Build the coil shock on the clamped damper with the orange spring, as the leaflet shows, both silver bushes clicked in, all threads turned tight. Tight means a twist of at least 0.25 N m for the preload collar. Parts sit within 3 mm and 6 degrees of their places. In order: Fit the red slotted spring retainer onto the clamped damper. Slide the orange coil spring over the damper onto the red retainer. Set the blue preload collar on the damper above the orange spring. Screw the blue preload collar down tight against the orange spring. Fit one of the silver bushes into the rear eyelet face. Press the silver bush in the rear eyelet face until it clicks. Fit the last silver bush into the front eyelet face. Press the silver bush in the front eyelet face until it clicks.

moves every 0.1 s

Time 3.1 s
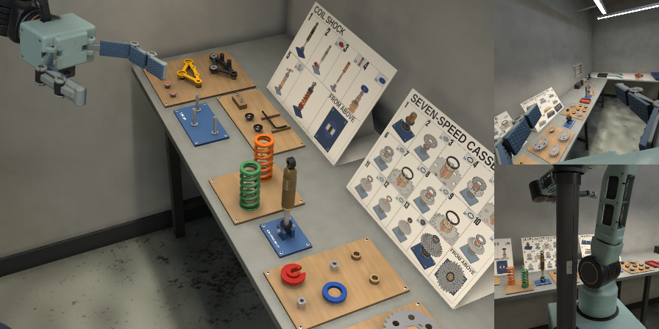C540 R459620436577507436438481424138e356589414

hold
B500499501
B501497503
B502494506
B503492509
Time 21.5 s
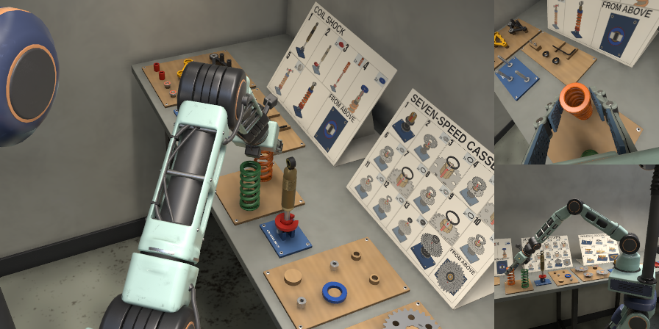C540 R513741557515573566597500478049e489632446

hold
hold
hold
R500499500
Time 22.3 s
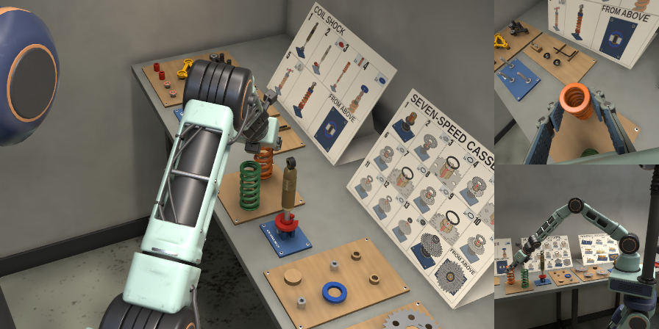C540 R513737557515574566597500478049e492630444

R500483500
R500489500
R500494500
hold
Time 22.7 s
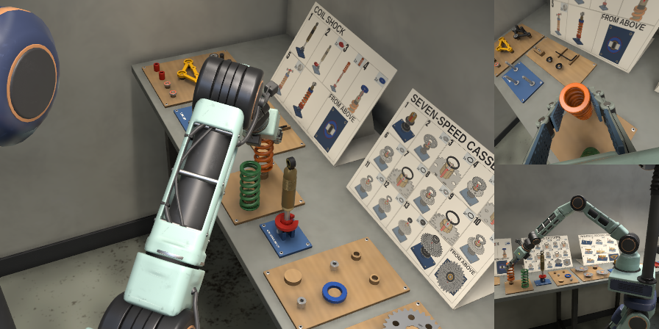C540 R513732557515574566597500478049e495628441

hold
R505491497500501501500
R509483493500502501500
R514473488500502502500
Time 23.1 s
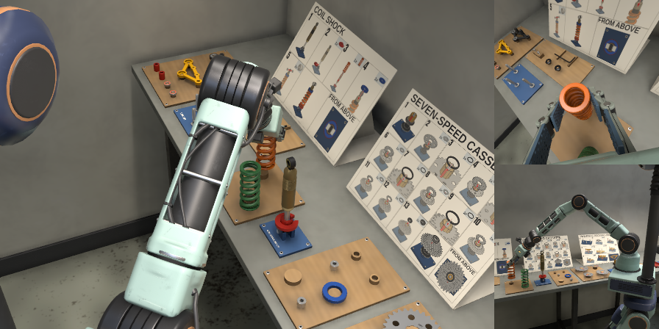C540 R515729556516574566597500476049e498626439

R515467484499503504500
R515459481499504504500
R512457478499505503500
R508455476499506502500e500474470
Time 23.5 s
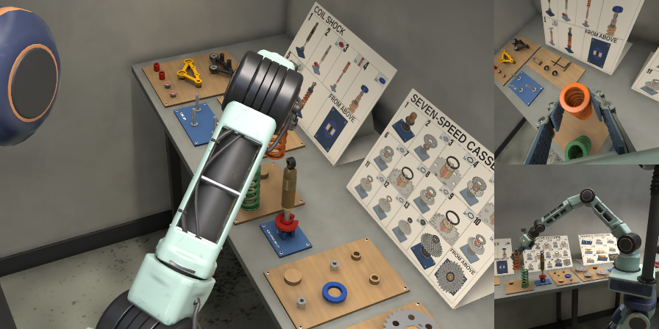C540 R521713547516576563595505470049e507618426

R506455474499506502500e494472470
R502457471500506502500e490472469
R500458469500507501500
R498461467499508500500
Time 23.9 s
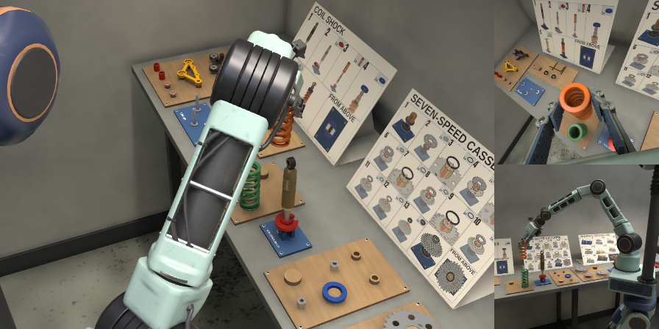C540 R523694535520577561592507461049e503605412

R498464465499508499500
R499469461500510498500
R501475459500511497500
R503484459500512496500
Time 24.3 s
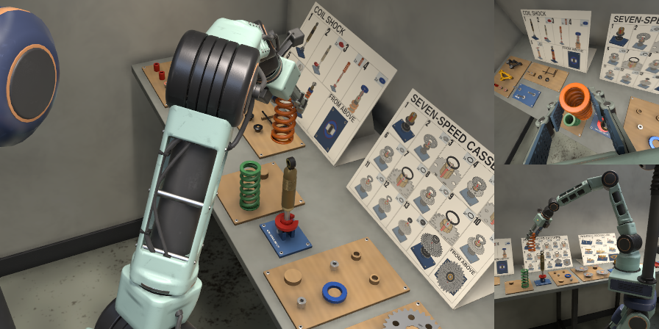C540 R523681518531576557586504449049e490595398

R505493462500512496500
R506500469500510496500
R506503478500507497500
R503502489500504498500
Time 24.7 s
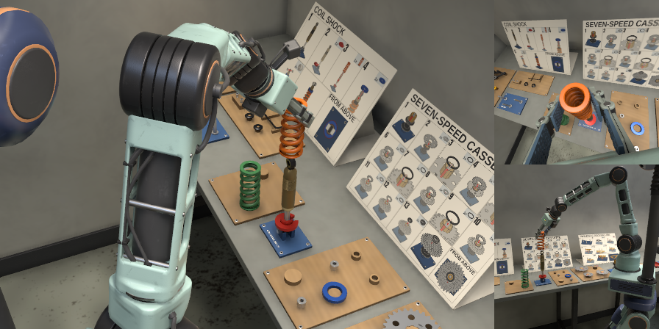C540 R525680505543573553577500437049e481591390

hold
hold
hold
R500502499
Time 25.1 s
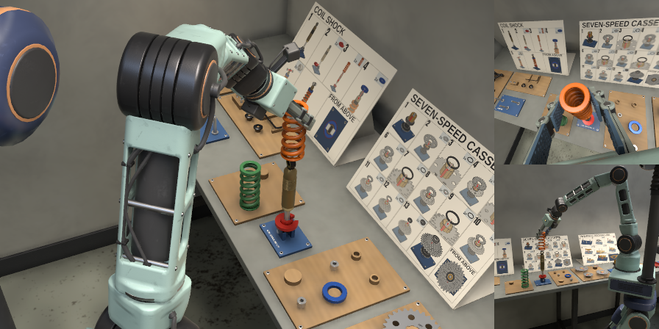C540 R525681504544573552576500435049e481591390

R499505499
R499509499500500501500
R499512499
R500517499
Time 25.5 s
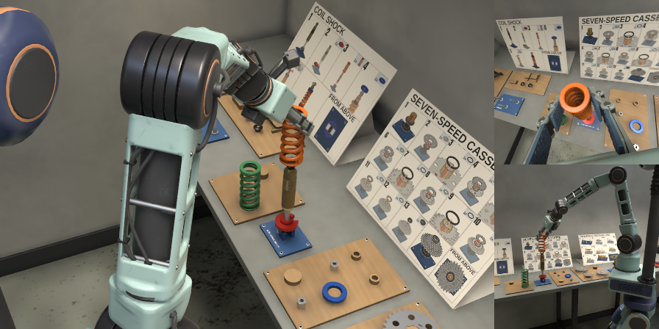C540 R525685504543574552576500436049e482592392

R499520499
R499525500
R500529499
R499536499
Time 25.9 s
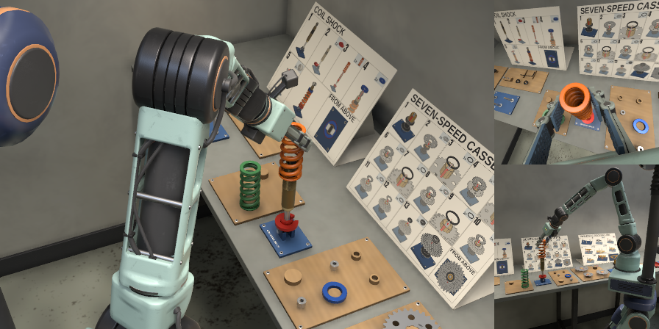C540 R525696504544573552576500435049e484593397

R499541499
R499544499
R500544499e517516527
R500541498
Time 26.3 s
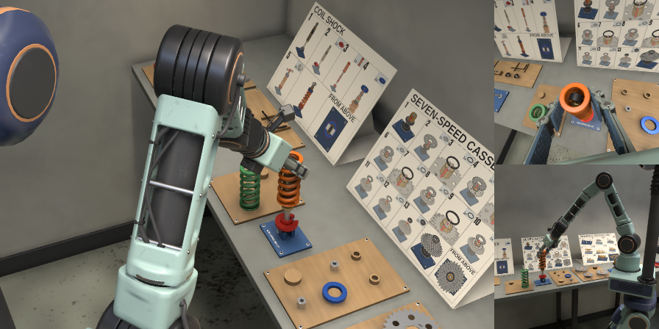C540 R525715504544573552576500436049e489599409

R500535499
R499526499
R500519499
R500511499
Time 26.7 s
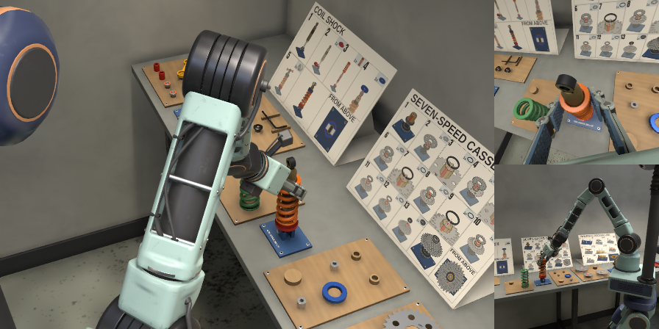C540 R525728504544573552576500435049e495605417

R500505499
R500506499
hold
hold
R500502500
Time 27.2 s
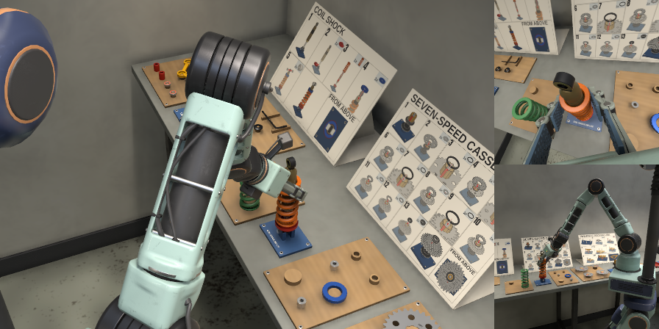C540 R525728504544572553576501436049e496606418

R500499500
R500498500
R500498500500500500500
R500499500
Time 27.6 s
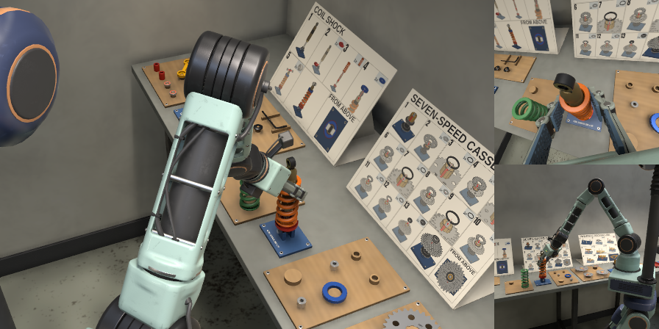C540 R526728504544573552576500435049e495605417

R500501500
R500504500
R500505500
R500506500
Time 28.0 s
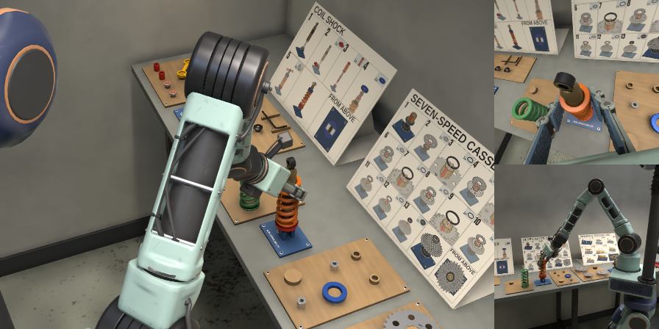C540 R525728504544573553576500436049e496606418

hold
hold
R500502501500500501500
R500498501
R500496501
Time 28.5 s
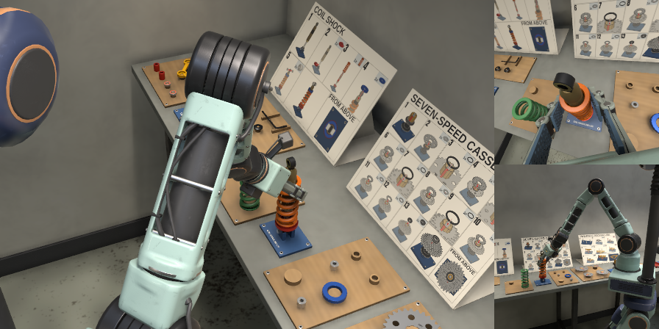C540 R526728504544573553576501435049e495605417

R500494501
hold
hold
hold
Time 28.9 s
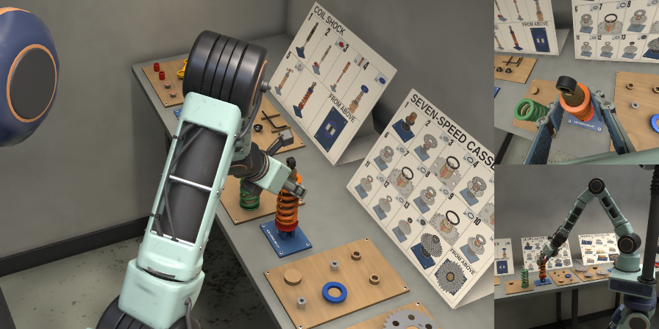C540 R526727505544573553576501435049e495605417

R500501499501500499500
R501503500
hold
R500499500
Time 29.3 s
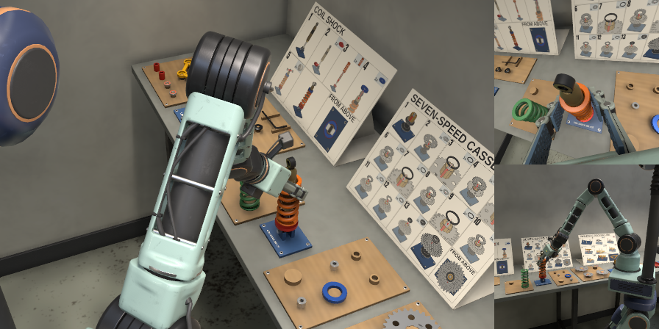C540 R526728505544572553576501436049e496606417

hold
hold
R500500499
R499501499
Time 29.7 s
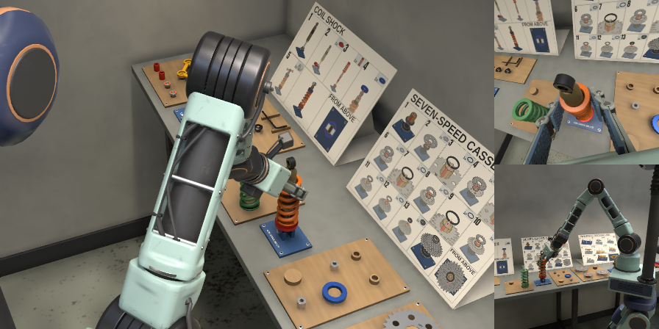C540 R526728505544572553576501435049e496606417

R499503499
R499503499
R500502500
hold
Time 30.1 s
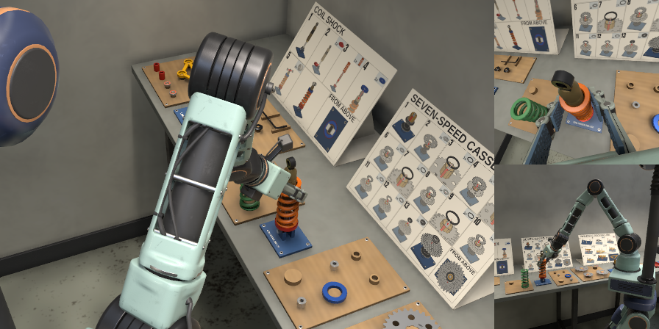C540 R526729505544572553576501435049e497606418

hold
R500501500500500500528
hold
hold
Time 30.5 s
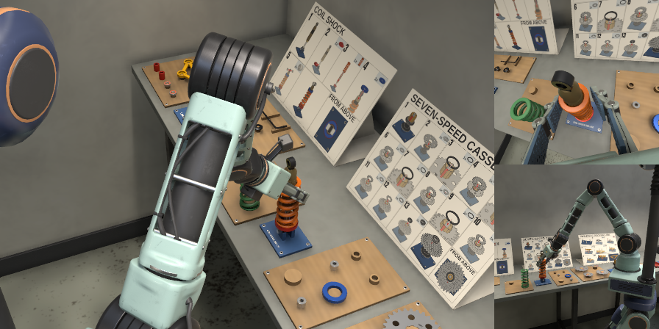C540 R526729505544572553576501435064e496606418

hold
hold
hold
R499499499
R497495496
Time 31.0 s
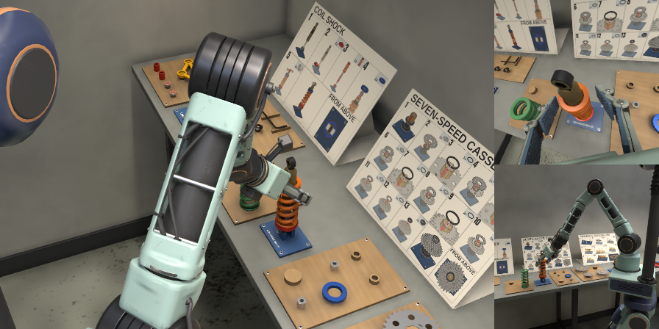C540 R526729504544572553576501435077e496606418

R493490492499499500500
R490486488498496499500
R490485485496491498500
R493489483492484498500
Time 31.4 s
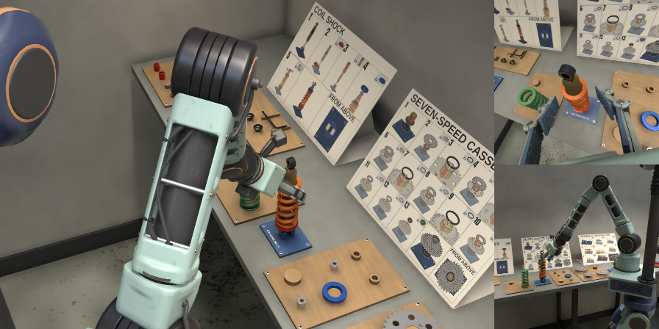C540 R521723499540574554583496444077e492601412

R496494482488479497490
R501501482487478497500
R505506483488478498500
R508509483488479498500
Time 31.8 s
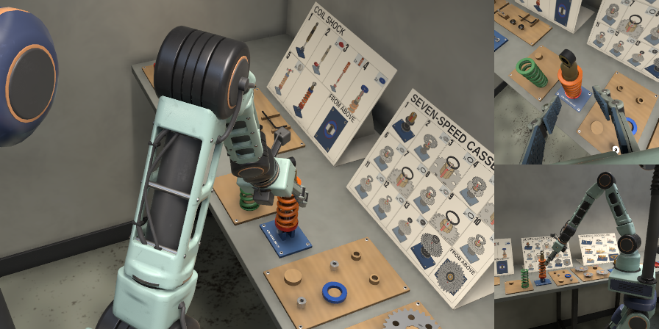C540 R523724491526582550596484476067e489597405

R509509484489481498500
R508507487491483498500e483502512
R510509485491484498500e491504511
R511510485491485498500e498504510
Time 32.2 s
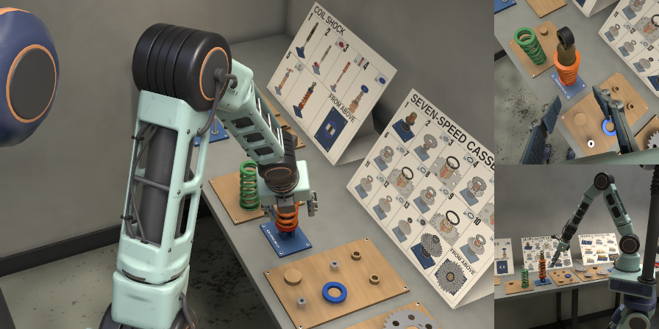C540 R527728484516588544598480504067e483598409

R516514480489481498500e506507513
R523519472485473498500e513511517
R529524467482469498500e519516522
R531525467481468498500e521520524
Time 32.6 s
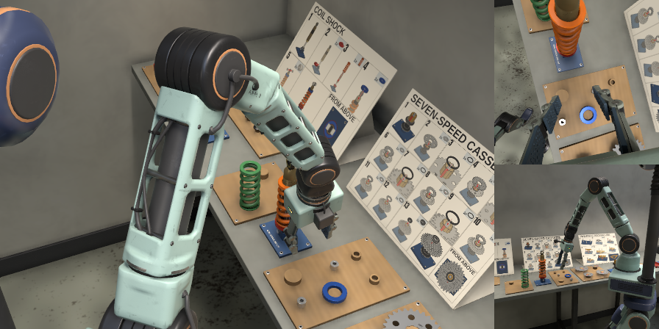C540 R537737472505596526586483548067e488602416

R529524471482469499500e519523526
R527522474484472499500e512525530
R523518480487477499500e504524529
R517514486490482499500e500521524
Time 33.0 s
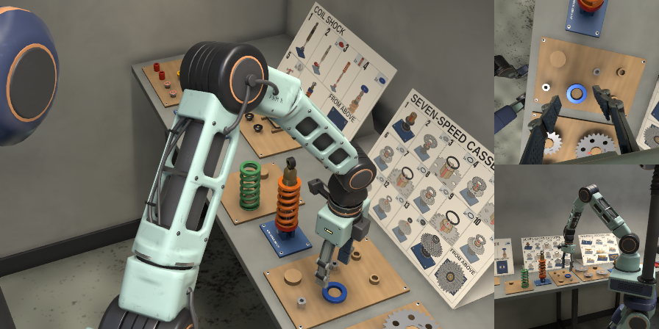C540 R549746462500600505560496580067e494613428

R510508492494490499500e498513515
R504503497497496499500e498505506
hold
hold
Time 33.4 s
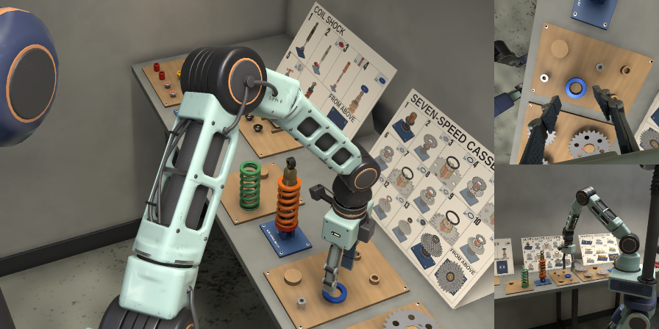C540 R550747461501600500554499584067e494617432

R499501500
R499505500
R498511501e500507507
R499517501501500500500e499511511
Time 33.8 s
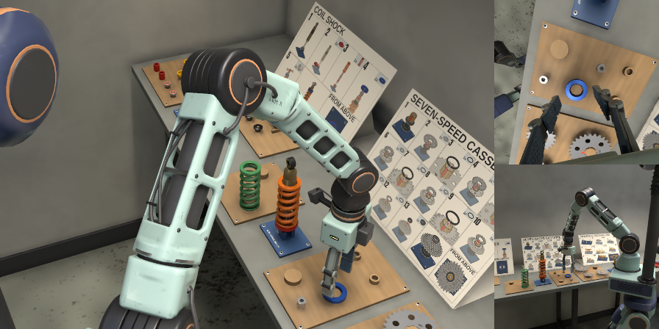C540 R550750461501600500555499584067e494618434

R499519500
R499518500
R500514500
R500511500
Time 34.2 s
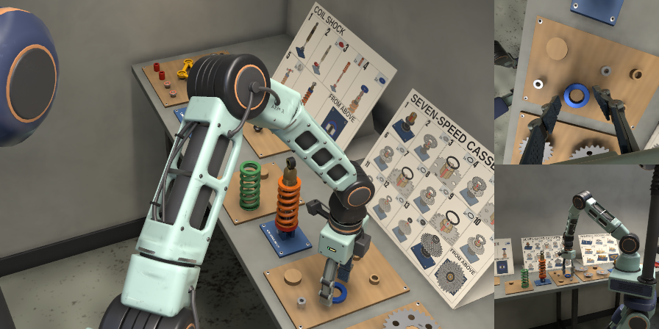C540 R550758461501600501555499584067e495622437

R500508500
hold
hold
R500500500500500500472
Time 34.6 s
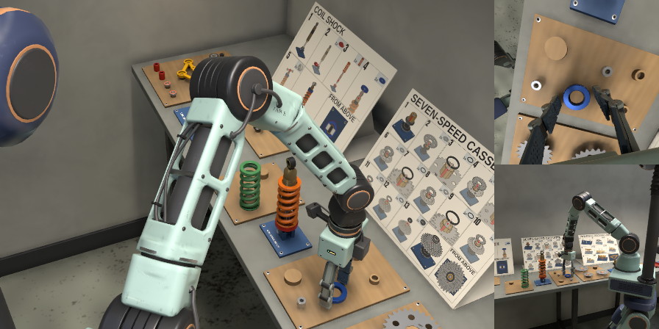C540 R550759461501600501555498584067e496624438

hold
hold
hold
hold
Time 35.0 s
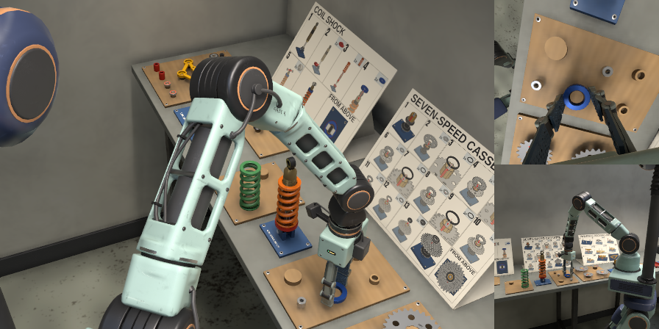C540 R550759461501600501555498584051e496624438

hold
R500499500
R500493500
R500486500
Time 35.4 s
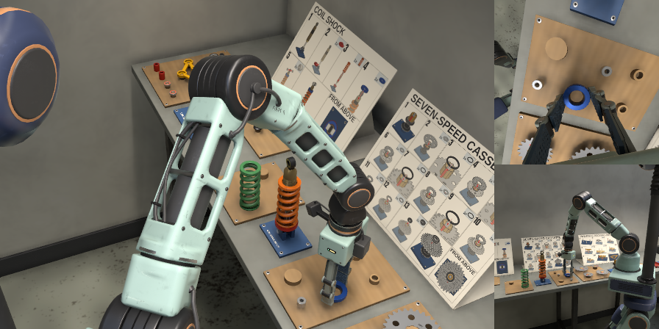C540 R550757461501600501555498584050e496623437

R500482500
R500483500
R500490500
hold
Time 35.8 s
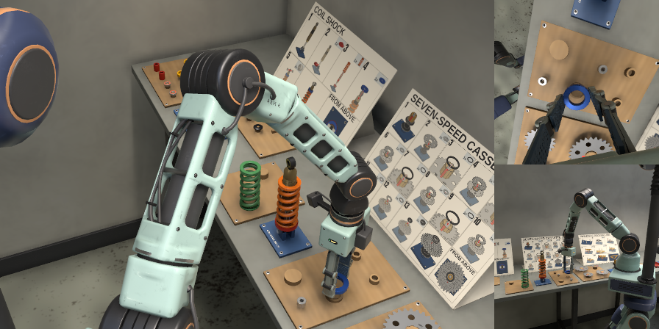C540 R550752461501600501555498584050e493619435

hold
R501493507498502501500
R501484515496504502500
R501476523494505503500
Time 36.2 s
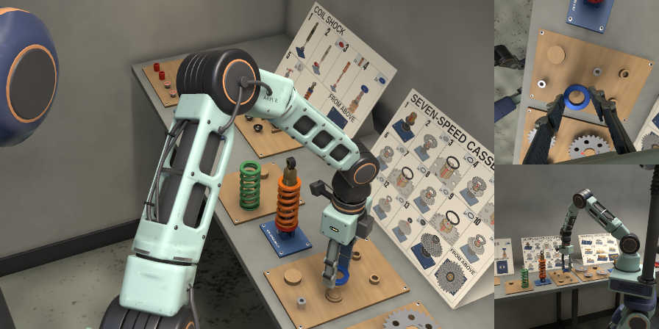C540 R550747466499600497558503582050e492620437

R502468529492506503500e485517519
R502462533491506503500e489520519
R501458536492504504500e499520515
R502455534494501505500e504521514
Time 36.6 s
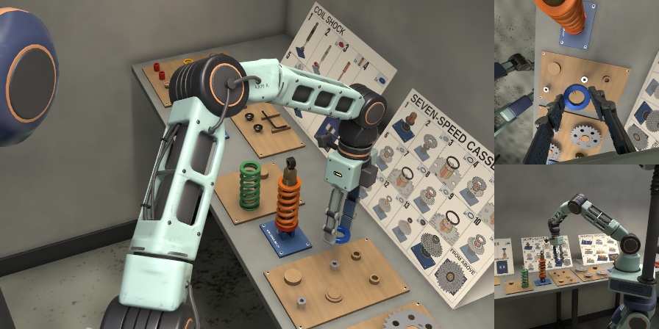C540 R550729480493599485563516576050e488628444

R500454534495498505500
R496455532497493504500
R493455530500487504500
R487459528504480504500
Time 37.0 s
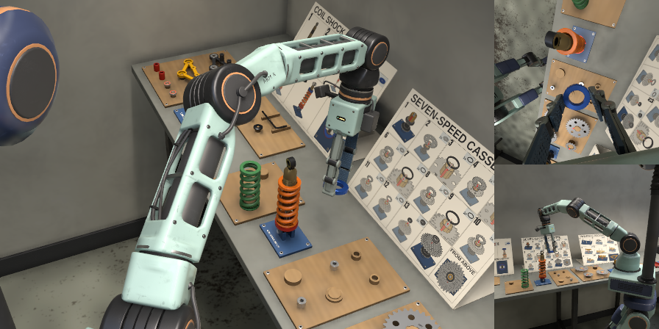C540 R548709494490598480550522584050e492634446

R481465525506474503500
R474474522508468502500e476485495
R469484519510464500500e462480495
R467494514511465499500e457476491
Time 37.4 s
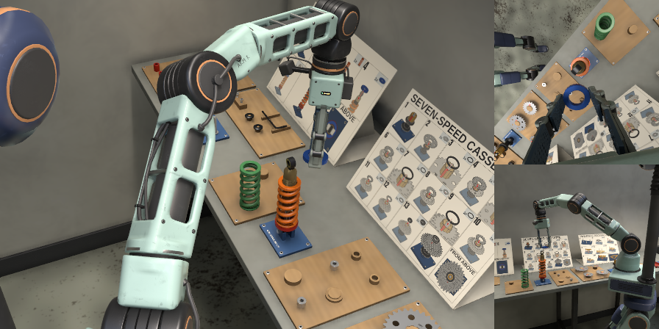C540 R536700503497599490503510599050e483627444

R469501510511469498500
R475504507508475498500
R482504504505483499500
R490503503503491500500
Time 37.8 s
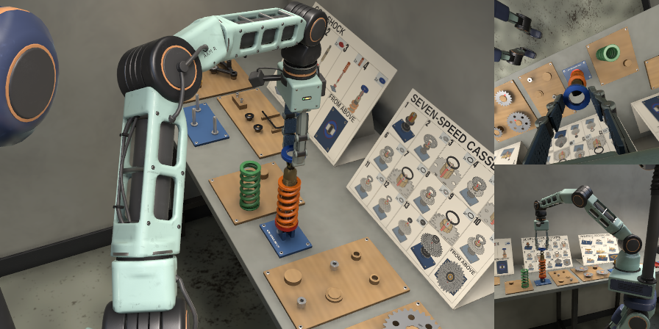C540 R526701505500600501471499596050e471618438

hold
R500500500
hold
R500501500500500500500
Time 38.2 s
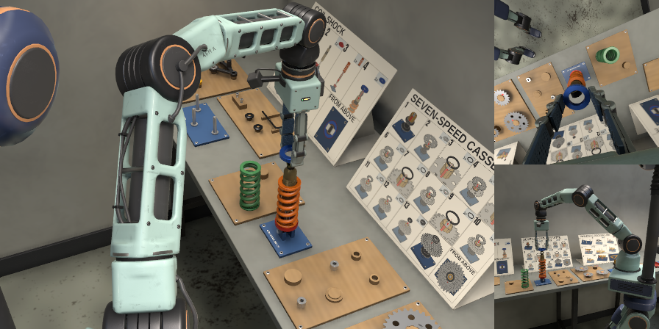C540 R525701505500600501470499595050e471617437

R500502499
R500505499
R500508499
R500511500
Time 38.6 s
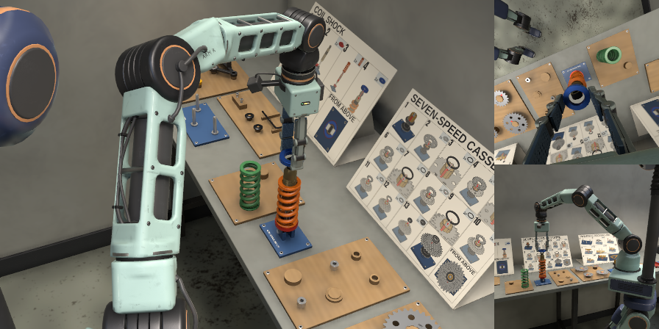C540 R525704505500600501470499595050e471618438

R500514500
R500516499
R500517499
R500515500
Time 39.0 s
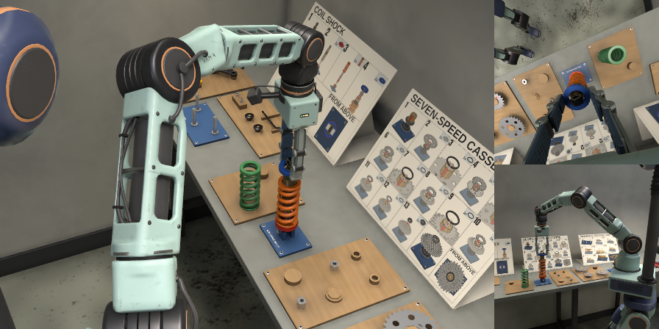C540 R525711505500600501470499595050e470619439

R500514500
R500512500
R500510500
R500509500
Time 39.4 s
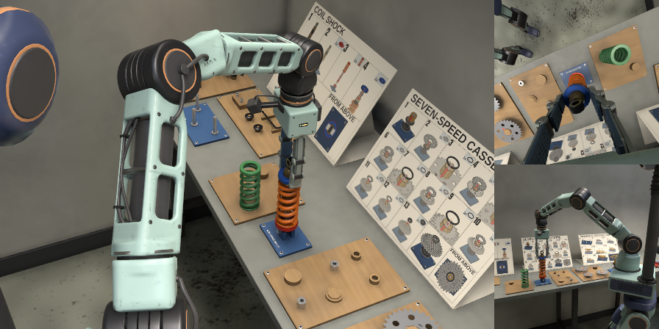C540 R525716505500600501470499595050e471621440

R500507500
R500505500
hold
hold
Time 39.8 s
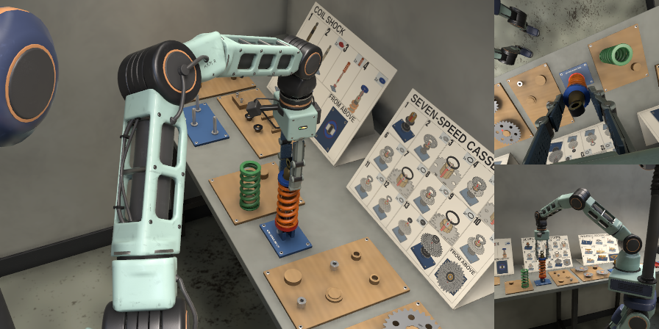C540 R525717505500600501470499595050e471622441

R501503500500523500500
R501503500500546500500
R501503500500554500500
R501503499500556500500e486513509
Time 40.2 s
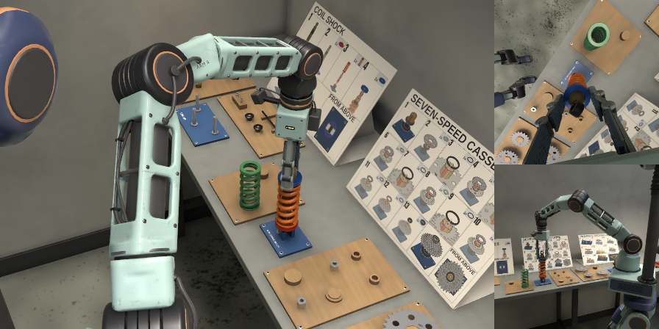C540 R525718505500600501533499594050e468624443

R501503499499556500500
R501503499499555499500
R501503499499555499500
R501503499499556500500
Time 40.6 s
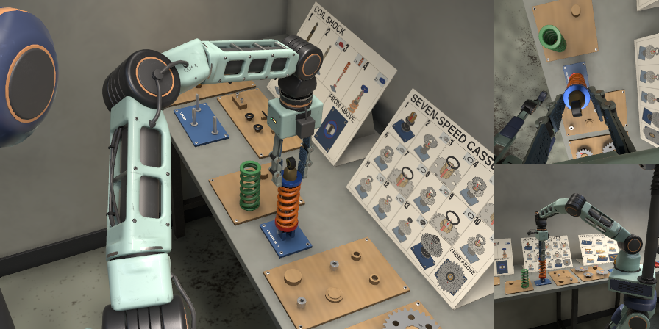C540 R525718505500600501592499539050e463629446

R501503499499555500500
R500503499499556500500
R500502499499556500500
R500502499499556500500
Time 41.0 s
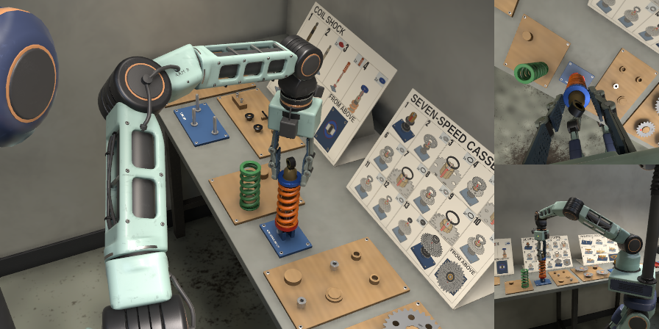C540 R525718505500600501591500458050e459634449

R500502499500556500500e491516508
R500502499500556500500
R500502499499555500500
R500502499499555500500
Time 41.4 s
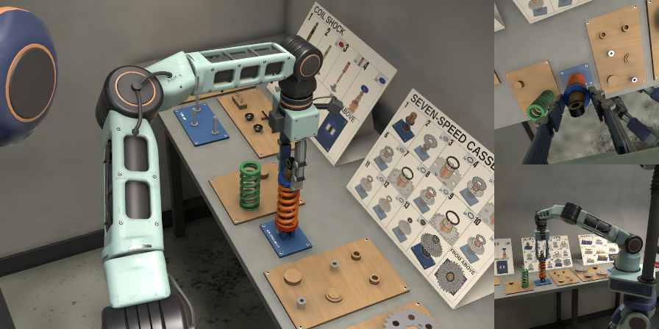C540 R525718505500600501530501405050e456640452

R500502499500556500500
R500502500500557500500
R500502500499556500500
R500502500500555500500e496515505
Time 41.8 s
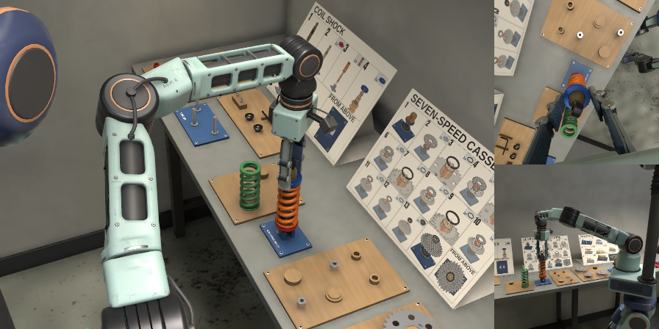C540 R525718505500600501449501414050e454644453

R500502500500556500500
R500502500499555500500
R500502500500555500500
R500502500500555500500
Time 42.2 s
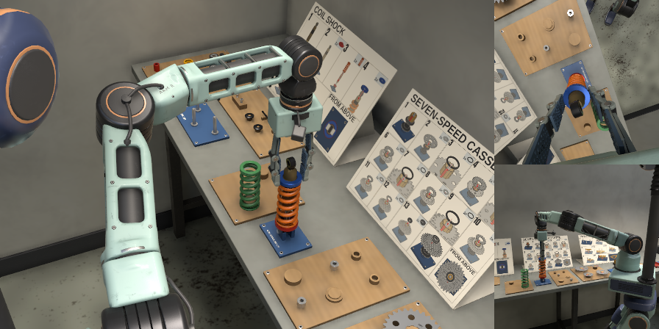C540 R525718505500600501402501480050e453649455

R500502500500556500500
R500502500500552500500e499511504
R501502500500533500500
hold
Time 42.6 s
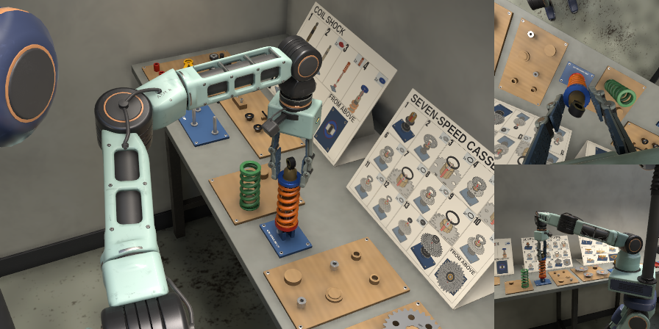C540 R525718505500600501408500539050e452653456

hold
hold
R500500500
hold
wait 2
